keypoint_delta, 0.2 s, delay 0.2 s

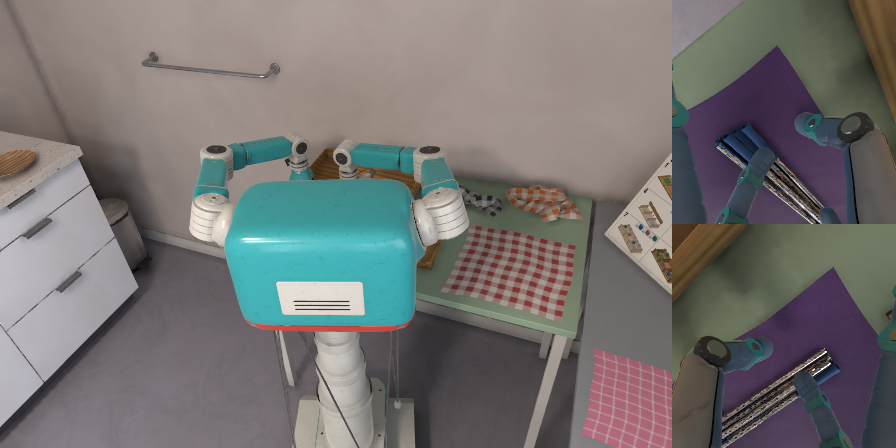R -39 1052 1398, 0 100 -1, -31 -1 -95, 26, tips 0 -20 123, 94 0 111, 0 20 123, -92 0 112. L -202 1047 1471, 1 100 0, 21 0 98, 26, tips 0 20 123, 95 0 110, 0 -20 123, -95 0 110. Base. Camera 1095, -6 62 78, 100 9 0

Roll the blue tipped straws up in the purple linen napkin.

R501501500498501495501501504t500500500i503500498m500500500r496500497 L501502500500500504498501495i502500498m500499500r498500498
